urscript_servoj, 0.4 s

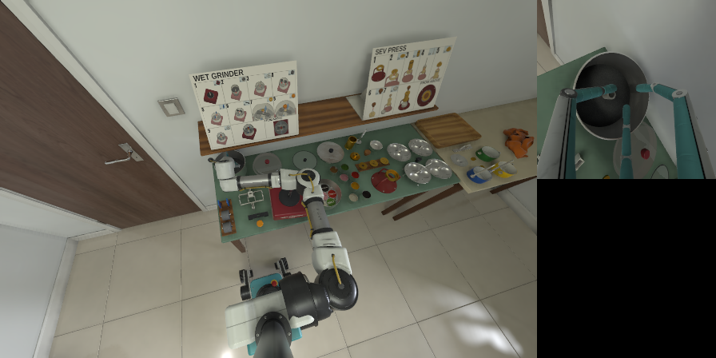R joints 88 15 -95 91 39 -77 145, 785 57 132, 69 -1 -73, 36 -87 35, 43, tips 0 -28 199, 24 14 199, -24 14 199. Torso joints 286. Base. Camera 121 -21 1014, 48 -12 -87, -25 -97 0
servoj([1.5416, 0.2596, -1.6634, 1.5924, 0.6861, -1.3372, 2.5347])
rq_move(192)
set_thumb([0.000, -0.028, 0.199])
set_index([0.024, 0.014, 0.199])
set_middle([-0.024, 0.014, 0.199])
set_torso([0.286])
set_base([0.000, 0.000, 0.0000])

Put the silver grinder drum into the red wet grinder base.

servoj([1.5101, 0.2351, -1.6719, 1.5074, 0.6741, -1.2860, 2.5164])
rq_move(162)
set_thumb([0.000, -0.040, 0.199])
set_index([0.034, 0.020, 0.199])
set_middle([-0.034, 0.020, 0.199])
set_base([0.000, 0.000, 0.0001])
